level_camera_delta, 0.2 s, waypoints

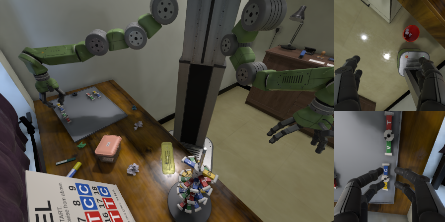R -600 515 688, 1 100 0, -67 0 -75, 23, tips 18 -20 146, 18 19 146, -18 20 147, -18 -19 146. L 478 422 366, 0 100 0, -96 0 27, 126, tips 18 74 147, 18 -74 147, -18 -74 147, -18 74 147. Base. Camera 579, 2 63 78, 100 -3 0

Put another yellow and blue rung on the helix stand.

R491508521500499501501t500501500i500500500m500500500r500500500 L500500500 B500500500
